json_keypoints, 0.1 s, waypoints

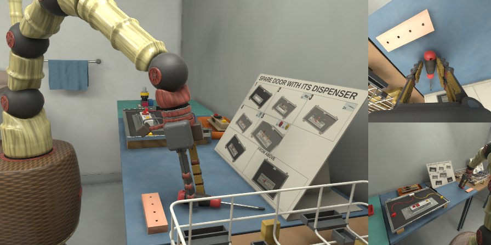R 554 -484 -12, 21 -6 -98, 28 96 0, 41. Camera 431 -1037 301, 17 95 -25, 99 -17 2
{"arm": {"points": [528.6, -477.2, 105.4, 545.4, -513.4, -11.8, 562.3, -455.2, -11.6]}}

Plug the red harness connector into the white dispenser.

{"arm": {"points": [530.6, -478.3, 129.9, 545.3, -515.5, 12.3, 563.3, -453.7, 12.6]}}
